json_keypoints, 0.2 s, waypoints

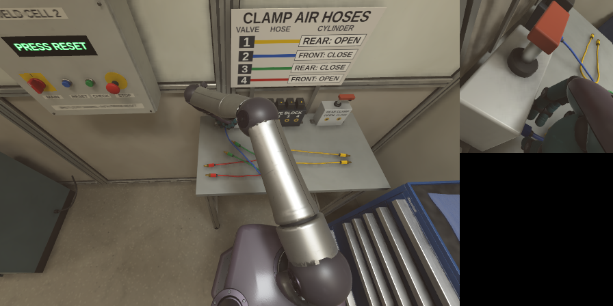R 583 342 62, 4 1 -100, 29 -96 0, 20, tips 15 29 124, 24 65 125, 7 64 125, -10 40 65, -22 40 57. Base. Camera 10 174 762, 52 13 -84, 25 -97 0
{"arm": {"points": [578.5, 340.9, 181.9, 577.0, 361.3, 62.0, 588.6, 322.5, 62.1], "thumb": [15.0, 29.2, 124.2], "index": [23.9, 64.9, 125.1], "middle": [6.8, 64.4, 125.0], "ring": [-9.9, 39.9, 64.5], "little": [-21.5, 40.0, 56.5]}, "base": [0.0, 0.0, 0.000]}

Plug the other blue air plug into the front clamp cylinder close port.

{"arm": {"points": [571.2, 331.9, 211.8, 570.1, 356.2, 92.0, 582.1, 311.8, 91.8], "thumb": [15.0, 26.2, 124.2], "index": [23.7, 66.5, 125.1], "middle": [6.0, 66.5, 125.0], "ring": [-10.0, 40.0, 65.8], "little": [-21.4, 40.2, 57.8]}}
